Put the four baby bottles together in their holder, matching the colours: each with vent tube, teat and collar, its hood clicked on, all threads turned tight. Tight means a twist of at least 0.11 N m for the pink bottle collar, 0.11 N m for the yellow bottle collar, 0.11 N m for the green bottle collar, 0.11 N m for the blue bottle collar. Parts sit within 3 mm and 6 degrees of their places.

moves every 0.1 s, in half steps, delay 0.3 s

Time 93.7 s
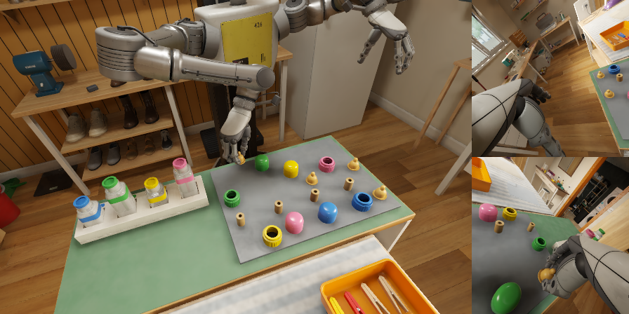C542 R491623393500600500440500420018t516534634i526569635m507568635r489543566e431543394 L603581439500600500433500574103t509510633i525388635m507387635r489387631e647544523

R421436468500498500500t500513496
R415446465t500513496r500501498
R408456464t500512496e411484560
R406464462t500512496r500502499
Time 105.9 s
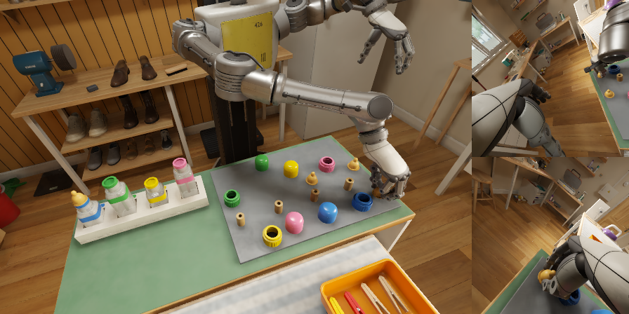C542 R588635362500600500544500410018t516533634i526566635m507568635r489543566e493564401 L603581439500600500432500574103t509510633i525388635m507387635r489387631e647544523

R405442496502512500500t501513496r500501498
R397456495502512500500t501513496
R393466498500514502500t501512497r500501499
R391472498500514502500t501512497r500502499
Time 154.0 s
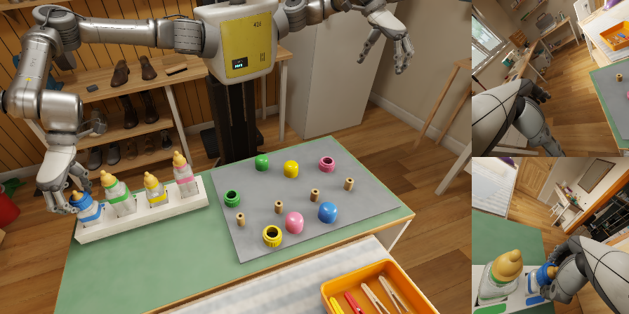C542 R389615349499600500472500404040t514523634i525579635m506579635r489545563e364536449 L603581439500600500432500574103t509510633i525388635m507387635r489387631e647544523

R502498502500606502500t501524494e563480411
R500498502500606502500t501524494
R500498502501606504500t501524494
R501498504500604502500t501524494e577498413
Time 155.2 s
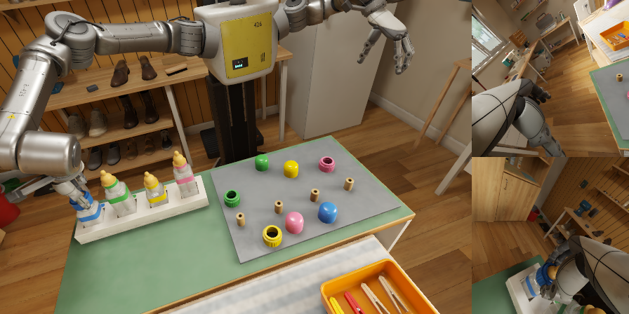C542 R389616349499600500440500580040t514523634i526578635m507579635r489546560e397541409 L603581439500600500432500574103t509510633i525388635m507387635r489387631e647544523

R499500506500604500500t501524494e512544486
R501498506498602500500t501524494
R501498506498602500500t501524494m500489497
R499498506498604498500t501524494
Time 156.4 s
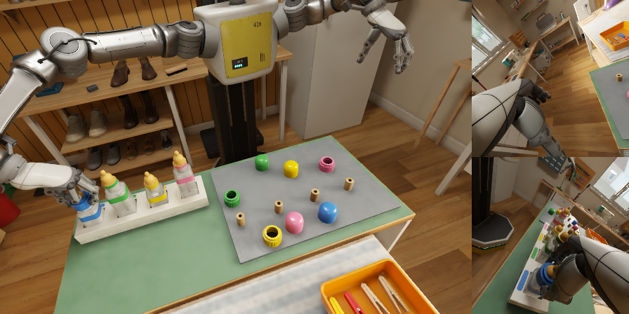C542 R389616349499600502599501515041t514522634i526579635m507579635r489546560e379547422 L603581439500600500432500574103t509510633i525388635m507387635r489387631e647544523

R501496504500484500500t500498500i500503500m500503500e518506482
R501498504500444500500t499494500i500506500m500506500r500499503
R502498502500410500500t499495500m500505500r500499506
R504500499500398500500t500498500r500499506
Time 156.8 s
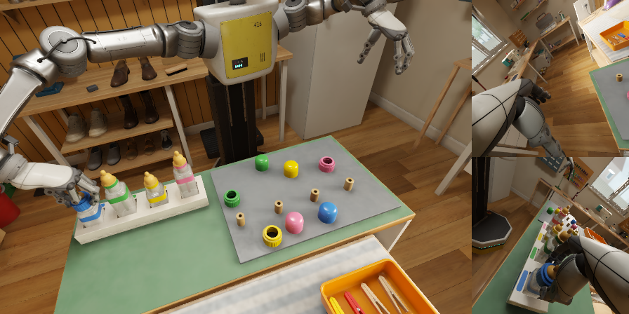C542 R389616349499600501599501516045t514520634i526580636m507581635r489546560e380547422 L603581439500600500433500574103t509510633i525388635m507387635r489387631e647544523

R502498502502394502500r500499506
R503496506502394502500r500499505
R503494506502396502500r500499504
R501494506502396502500
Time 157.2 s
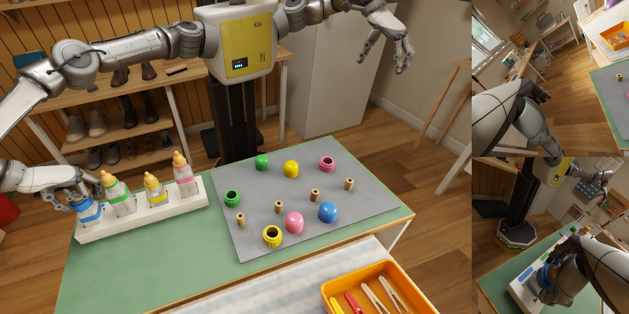C542 R389616349500600499569501572055t513515634i526586636m507586635r489545566e394555408 L603581439500600500432500574103t509510633i525388635m507387635r489387631e647544523

R501494504502394502500
R500496502500394502500
R501496504500394502500
R501496504500396502500
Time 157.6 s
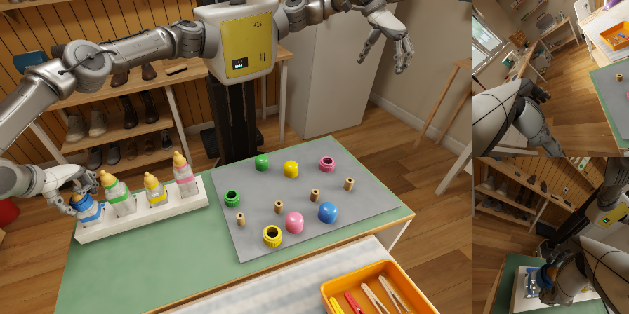C542 R389616349500600500508500600054t513516634i526586636m507587635r489544571e400550405 L603581439500600500433500574103t509510633i525388635m507387635r489387631e647544523

R500494502500396502500
R502496502502394500500e453474544
R502496502502394500500
R500496502500396500500
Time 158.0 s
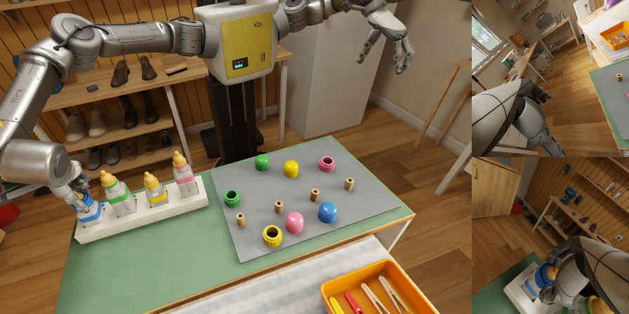C542 R389616349499600500428499570054t513516634i526586636m507587635r489544571e395534412 L603581439500600500432500574103t509510633i525388635m507387635r489387631e647544523

R502496502498398500500
R503498504500398498500
R501498504500396498500
R501496504500396498500
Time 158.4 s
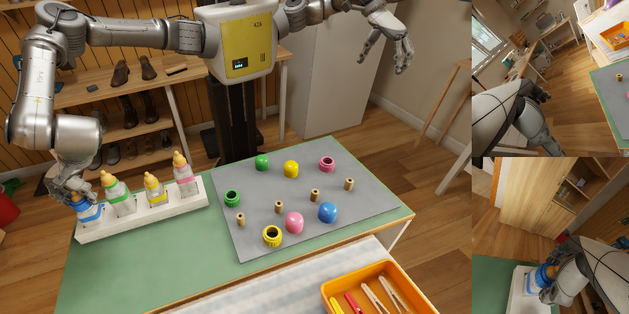C542 R389616349499600501400499508054t513516634i526586636m507587635r489544571e385532421 L603581439500600500432500574103t509510633i525388635m507387635r489387631e647544523

R501496504500396498500t500502500i500498500m500497500
R501498504500396498500t500505500i499497500
R498498502498412498500t500501500i500499500m500499500
R498496500497454496500i500499500m500499500
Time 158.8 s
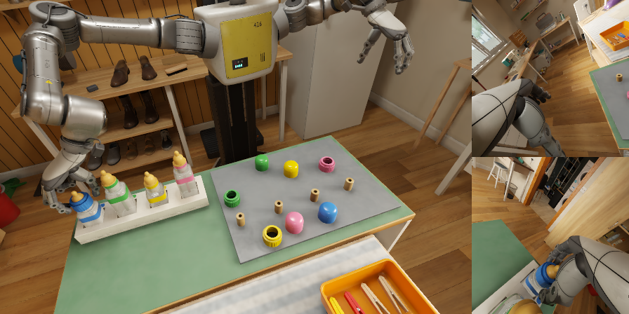C542 R389616349499600501424500435054t513516634i526586636m507587635r489544571e371534438 L603581439500600500432500574103t509510633i525388635m507387635r489387631e647544523

R498496500497488496500t500499500
hold
Rt500502500i500497500m500498500
Rt501505500i500495500m500495500
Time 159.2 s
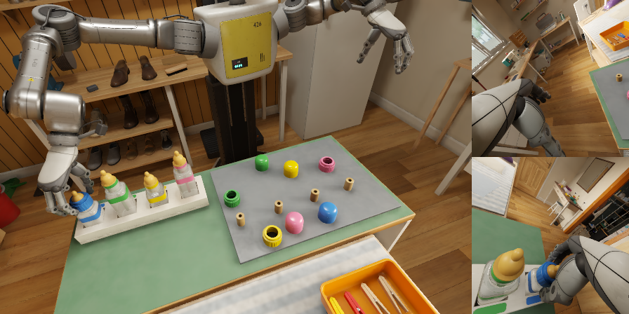C542 R389616349499600501474500404050t513518634i526584636m507584635r489544571e364537449 L603581439500600500432500574103t509510633i525388635m507387635r489387631e647544523

R501498504500500500500i500494500m500495500
Rt501504500i500494500m500495500
Rt500502500i500498500m500499500
Rt501512498i499494498m500495498r500500498
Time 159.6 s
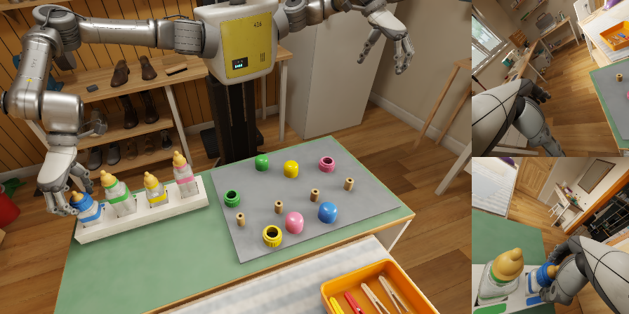C542 R389616349499600500474500404044t514520634i526580636m507580635r489544571e364537450 L603581439500600500433500574103t509510633i525388635m507387635r489387631e647544523

Rt502521496i498490498m500491497r500500497
Rt502524494i498488497m499489496r500500497
Rt502524494i499487497m499488497r500500497
Rt502524494i499486497r500500497
Rt502524494r500500497
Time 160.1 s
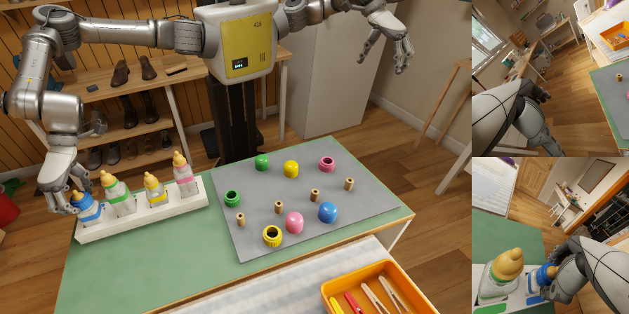C542 R389616349499600500474500404040t514522634i526578635m507578635r489544569e364537450 L603581439500600500433500574103t509510633i525388635m507387635r489387631e647544523

Rt502524494r500501497
Rt502524494r500501497
R503498504500516500500t501524494r500501497
R503498504500556500500t501524494r500501497
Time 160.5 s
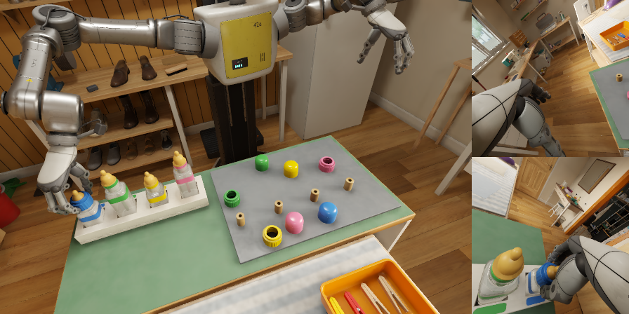C542 R389616349499600500474500404039t514523634i526578635m506578635r489544565e364537450 L603581439500600500432500574103t509510633i525388635m507387635r489387631e647544523

R502498502500590500500t501524494
R502498502500604502500t501524494r500501499e552478419
R502498502500606502500t501524494
R500496502498606502500t501524494
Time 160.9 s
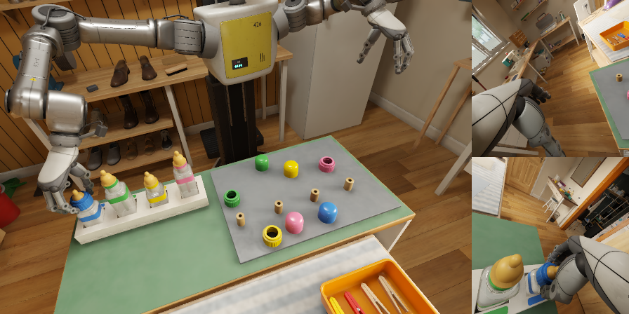C542 R389616349500600501449500414039t514523634i526578635m506578635r489546561e367535443 L603581439500600500432500574103t509510633i525388635m507387635r489387631e647544523

R500498502500606502500t501524494e577490411
R503498504500606502500t501524494
R502496502501606504500t501524494
R500498502502604502500t501524494
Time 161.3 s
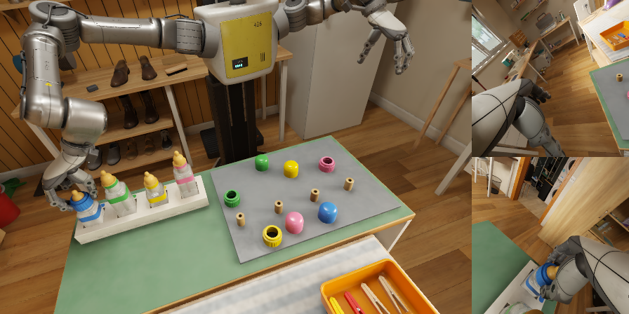C542 R389616349500600500403500475039t514523634i526578635m506578635r489546560e380532426 L603581439500600500433500574103t509510633i525388635m507387635r489387631e647544523

R500498502500604502500t501524494
R501498504500606502500t501524494
R501498504500606500500t501524494m500489496
R501498504500604500500t501524494
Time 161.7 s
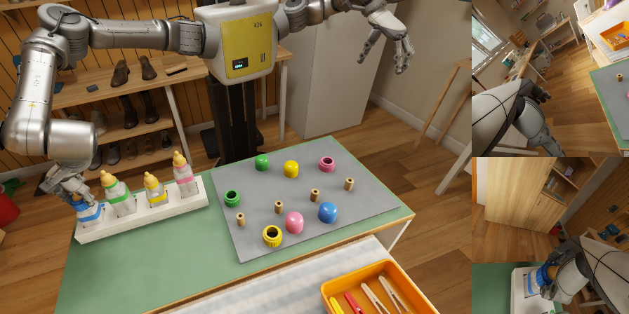C542 R389616349500600500409500542039t514523634i526578635m506578635r489546561e390534416 L603581439500600500432500574103t509510633i525388635m507387635r489387631e647544523

R499498504500604502500t501524494
R499498506498604502500t501524494e519556475
R501498506498604500500t501524494e507544489
R501496506498604500500t501525494
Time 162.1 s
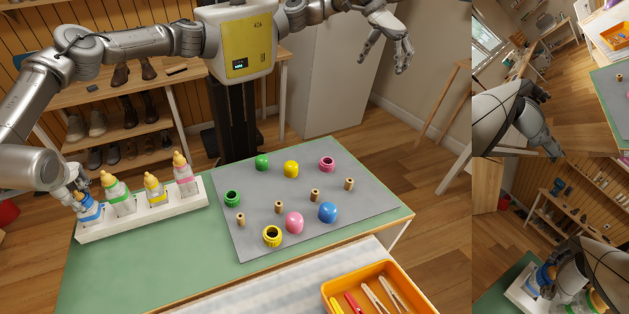C542 R389616349499600500475499597039t514522634i526578635m507578635r489546561e399549405 L603581439500600500432500574103t509510633i525388635m507387635r489387631e647544523

R499496506498604500500t501525494
R499498506498604498500t501525494e442498538
R499498506498606498500t501525494
R501496506498606498500t501525494i498488497
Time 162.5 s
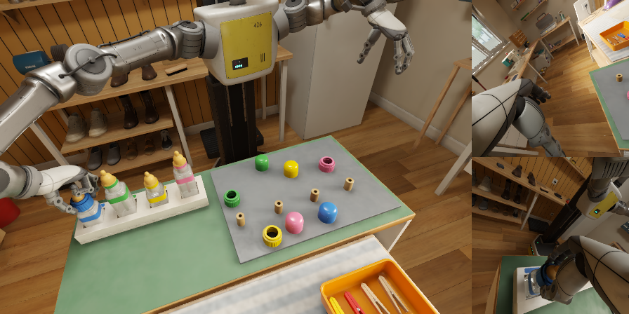C542 R389617349498600500550501587039t514522634i526577635m507577635r489546561e395555407 L603581439500600500433500574103t509510633i525388635m507387635r489387631e647544523

R503496506498590498500t501525494
R503496506497550496500t501525493m500490497
R503496504t501526493
R502496502500504498500t501526493i498491498m499489497
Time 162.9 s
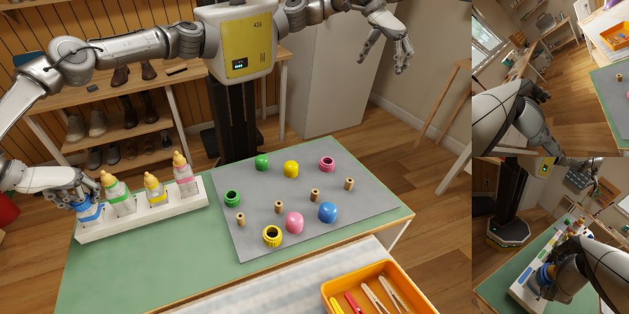C542 R389617349498600501596502528039t514522634i526577635m507577635r489546561e380547421 L603581439500600500432500574103t509510633i525388635m507387635r489387631e647544523

Rt501525494m499488497
Rt501525494
Rt500516497i499494499m500493498
Rt500503500i500499500m500499500
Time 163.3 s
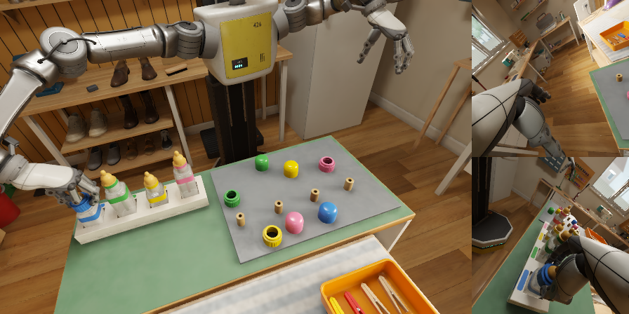C542 R389617349499600501599501516039t514522634i526576635m508578635r489546561e379547423 L603581439500600500432500574103t509510633i525388635m507387635r489387631e647544523

R501494504t500499500i500501500m500501500
hold
Rt500500499i500501500m500501500
Ri500501500
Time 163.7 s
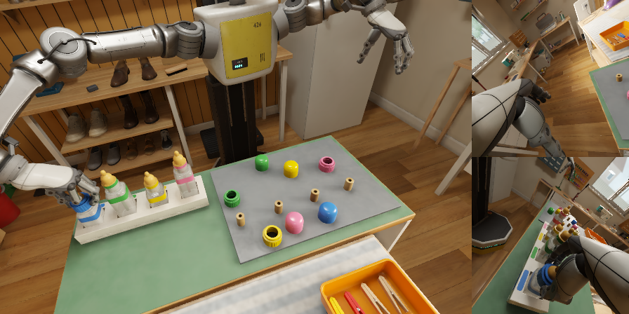C542 R389617349499600501599501515041t514521634i527576635m508579636r489546561e378547423 L603581439500600500433500574103t509510633i525388635m507387635r489387631e647544523

R502498502500484500500t499497500i500504500m500504500
R502498502500442500500t499493500i500509500m500507500r500498504
R502498502500406500500i499508500r500499506
R502498502500392502500t500497500m499503500r500499506e588544418
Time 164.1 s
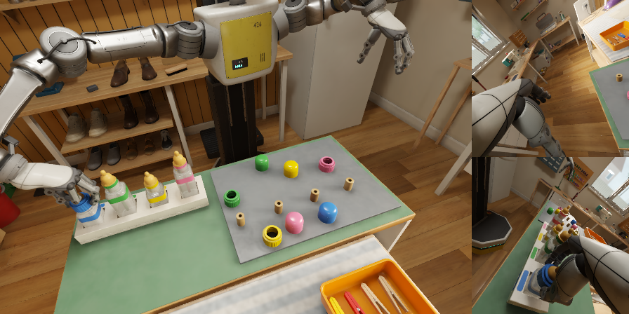C542 R389616349499600501599500516044t514520634i527578635m508581636r489546561e379547422 L603581439500600500432500574103t509510633i525388635m507387635r489387631e647544523

R502498502502390502500i499502500r500499506
R503494504502390502500i500501500r500499505
R503496506502390502500
R503496508502390502500
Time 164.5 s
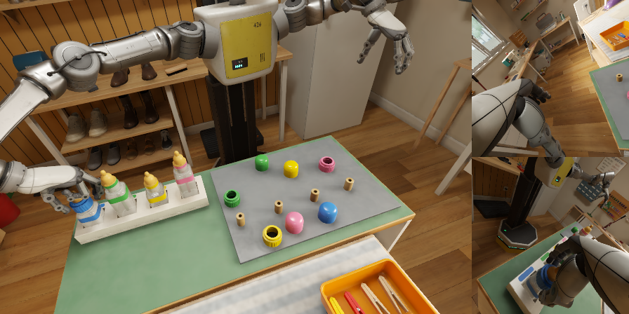C542 R389617349500600500574500567057t513513634i526586635m507587636r489545566e391554410 L603581439500600500432500574103t509510633i525388635m507387635r489387631e647544523

R501490506502406502500
R501476504500448502500
R502458502500476502500
R506438501500474502500
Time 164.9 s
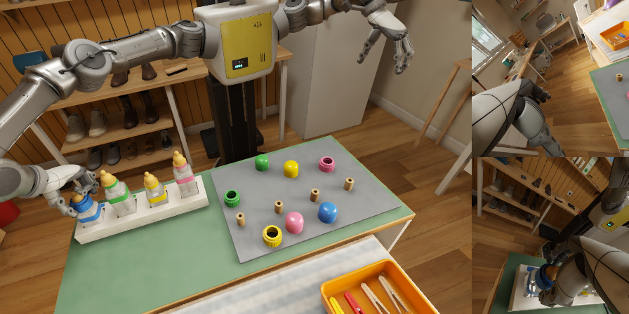C542 R389617349500600500493500600058t513514634i526587635m507587636r489544571e400546405 L603581439500600500433500574103t509510633i525388635m507387635r489387631e647544523

R516422500500462502500
R530416500500450500500
R546420498500444500500
R560432496500444502500
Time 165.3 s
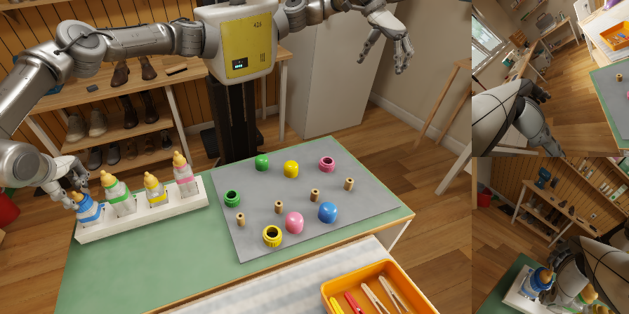C542 R390607349499600500467500594058t513514634i526587635m507587636r489544571e400536408 L603581439500600500432500574103t509510633i525388635m507387635r489387631e647544523

R572448493502444502500
R581464489502444500500
R589478490500444500500t500499500i500502500m500502499e534468496
R592488492500444500500e535472493
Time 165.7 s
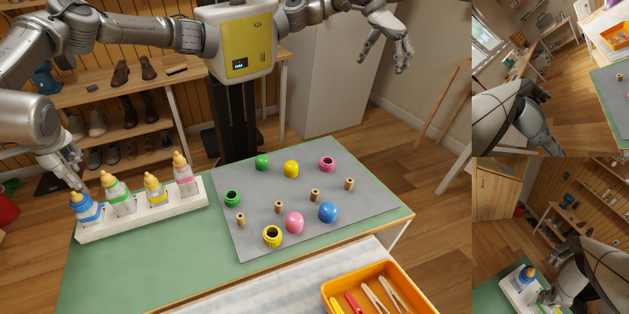C542 R401591348499600500432499573058t513514634i526587635m507587636r489544571e402525411 L603581439500600500432500574103t509510633i525388635m507387635r489387631e647544523

R590496492500444500500m500501500e533480492
R589506490500442498500e533486490
R589512488500444498500
R589516490500444498500
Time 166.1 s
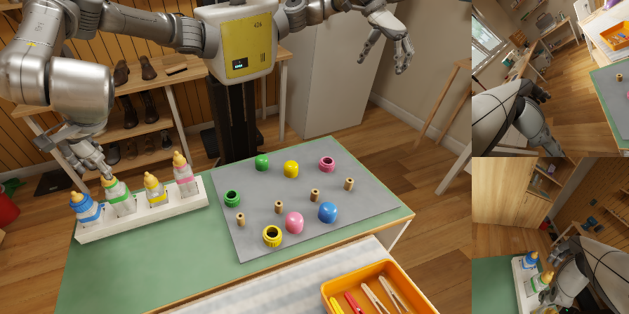C542 R420587345499600500408499538060t512513634i526589635m507589635r489544571e408519411 L603581439500600500433500574103t509510633i525388635m507387635r489387631e647544523

R588520490500444500500
R586522491500442500500
R586524491500442498500
R584528491500444498500
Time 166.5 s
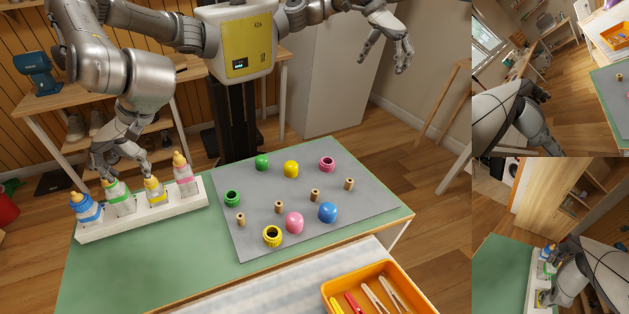C542 R439591342499600500400499496060t512513634i526589635m507589635r489544571e415517409 L603581439500600500433500574103t509510633i525388635m507387635r489387631e647544523

R583530489500444498500
R583530489500444498500
R584532491500444498500e530508486
R582532491500444498500e530510486
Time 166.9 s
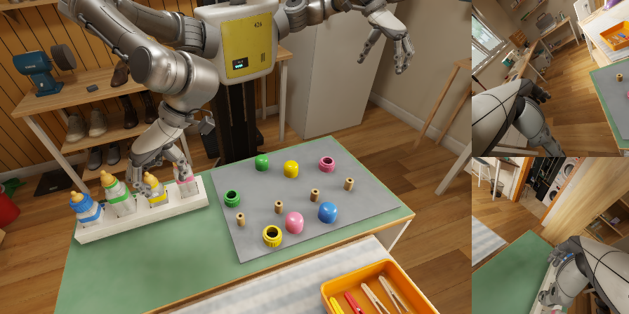C542 R456596340499600501409499459060t512513634i526589635m507589635r489544571e419517407 L603581439500600500432500574103t509510633i525388635m507387635r489387631e647544523

R581532489499442496500e528514484
R581534489497442496500
R581534489498444498500
R581534489500444498500
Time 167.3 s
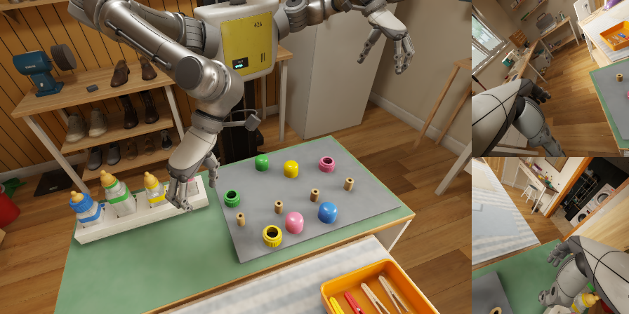C542 R476604337499600501438500421060t512513634i526589635m507589635r489544571e427519403 L603581439500600500432500574103t509510633i525388635m507387635r489387631e647544523

R579534490500444498500
R577538488499444496500
R571542489499446496500
R559546490499456496500
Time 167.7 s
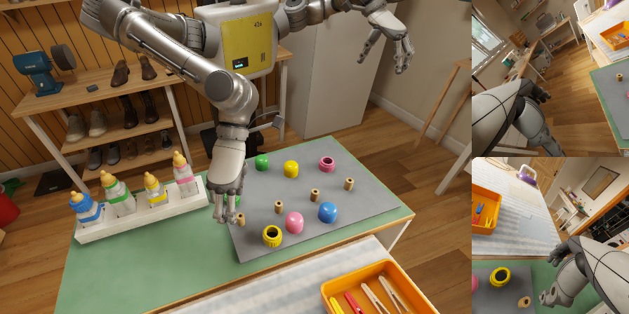C542 R495612335499600501477500403060t512513634i526589635m507589635r489544571e433525399 L603581439500600500432500574103t509510633i525388635m507387635r489387631e647544523

R542544495497468496500
R522538497498484498500
R506526499
R498512500
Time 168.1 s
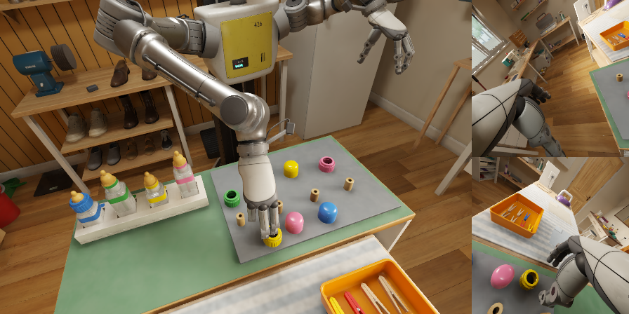C542 R510621333499600501513501401060t512513634i526589635m507589635r489544571e437533396 L603581439500600500432500574103t509510633i525388635m507387635r489387631e647544523

hold
hold
hold
hold
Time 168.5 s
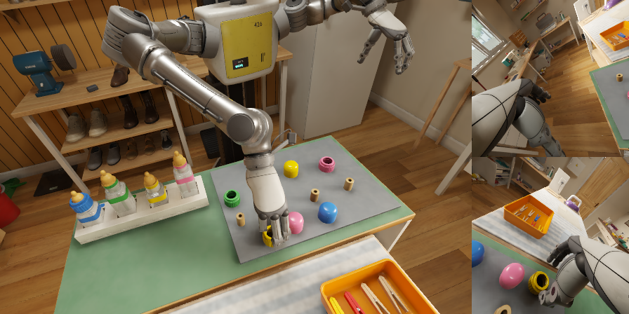C542 R511626332499600500518500402060t512513634i526589635m507589635r489544571e438535395 L603581439500600500433500574103t509510633i525388635m507387635r489387631e647544523

hold
R496498503
R496500503
hold
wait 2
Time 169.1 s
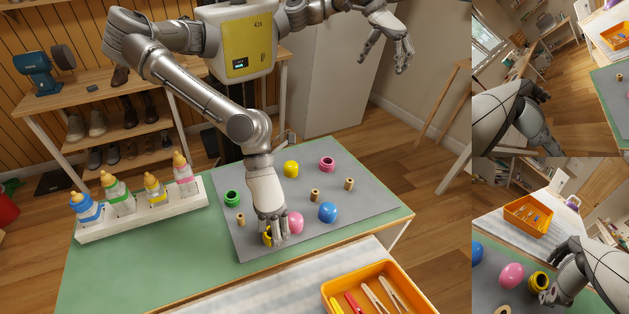C542 R511626332500600500517500402060t512513634i526589635m507589635r489544571e438535395 L603581439500600500432500574103t509510633i525388635m507387635r489387631e647544523

R498508502
R499520504t500502500i500498500m500498500
R499536504t501506500i500495500m500495500
R498544502t501509500i500491500m500492500e519526491
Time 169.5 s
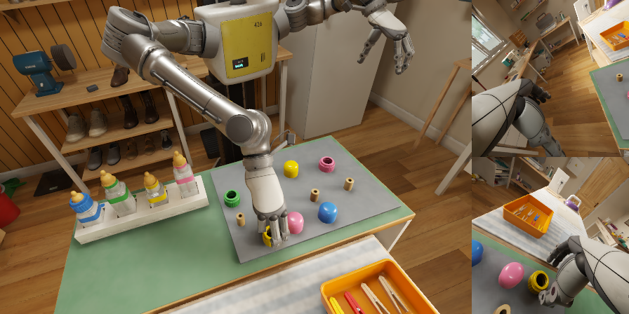C542 R511627332500600500517500402060t512513634i526589635m507589635r489544571e438535395 L603581439500600500432500574103t509510633i525388635m507387635r489387631e647544523

R498540502t502510500i500490500m500490500e517522494
R498528502t499500500i500499500m500499500e513520494
R498512502t500504499i500499499m500498499r500500499e508512497
Rt500510498i499497499m500496498r500500497
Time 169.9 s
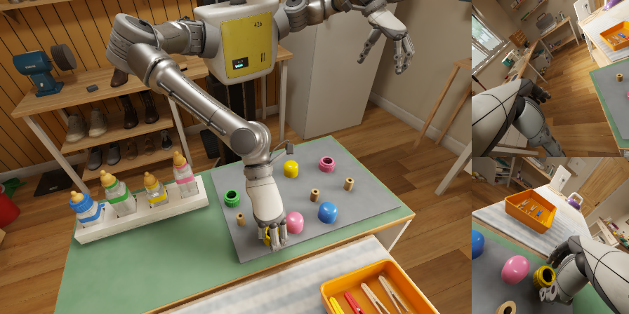C542 R511636332500600500518500402043t514521634i526580635m507581635r489544571e441540394 L603581439500600500432500574103t509510633i525388635m507387635r489387631e647544523

R500498502t501514498i499493499m500493498
Rt500512498m500493498r500500497
Rt500512498i500494499m500492498r500500497
Rt500512498r500500497
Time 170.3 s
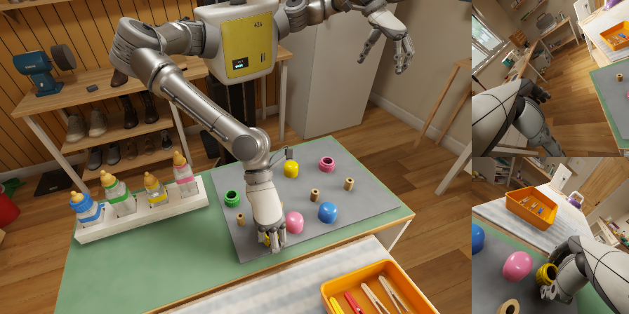C542 R511638332500600500517500402041t514523633i525579635m507581635r489544569e441541393 L603581439500600500433500574103t509510633i525388635m507387635r489387631e647544523

R498490502t500513498r500501497
R496478503t500513498r500501497
R487456506t500513498r500501497
R470434514t500513498r500501497
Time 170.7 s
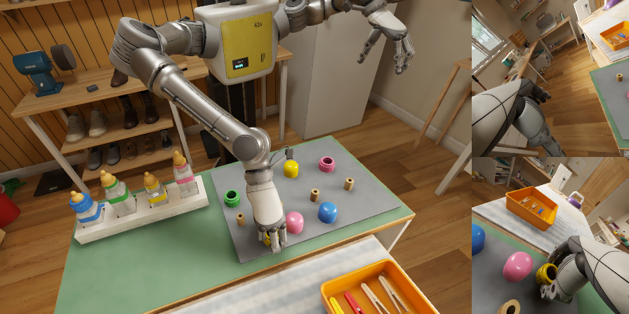C542 R511638332500600500517500402040t514523634i526579635m507580635r489544565e441541393 L603581439500600500432500574103t509510633i525388635m507387635r489387631e647544523

R449424523t500513498
R431426529t500513498r500501498
R419434531502500500500t500513497
R414440534t500513497
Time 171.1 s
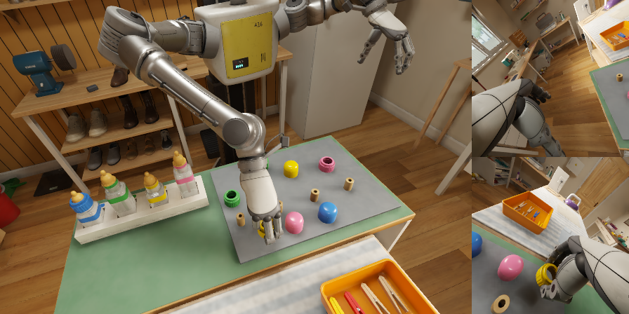C542 R505625335500600499517499402040t514523634i526579635m507580635r489546561e432532397 L603581439500600500433500574103t509510633i525388635m507387635r489387631e647544523

R410446536t500513497
R408448538t500513498e414476550
R408448538t500513498
R408450538t500513498
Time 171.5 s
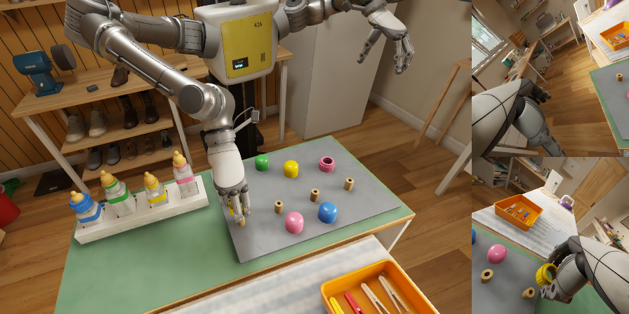C542 R490613341500600499518499402040t514523634i526579635m507580635r489546560e418526403 L603581439500600500432500574103t509510633i525388635m507387635r489387631e647544523

R408452536t500513498
R408450536t500513498m500493499
R406452539t500513497
R404456539t500513497
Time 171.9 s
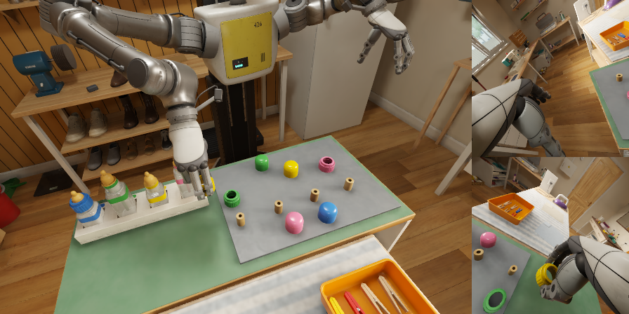C542 R468601349500600499518499402040t514523634i526579635m507580635r489546560e393523419 L603581439500600500432500574103t509510633i525388635m507387635r489387631e647544523

R402466539t500513497
R402478539t500513497
R414500536t500513497
R433528529t500513497
